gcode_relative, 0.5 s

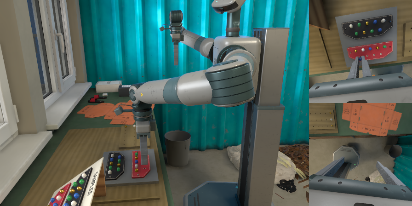R 324 -260 336, 0 0 -100, 0 -100 0, 128. L 432 439 66, 0 0 -100, 17 -98 0, 11. Base. Camera 300 1240 537, 10 -95 -29, -99 -10 -3

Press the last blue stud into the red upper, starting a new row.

T1 G91 G1 X0.3 Y0.1 Z-0.1
T2 G91 G1 X1.5 Y-1.2 Z0.0 A0.0 B0.0 C0.0 S0.0
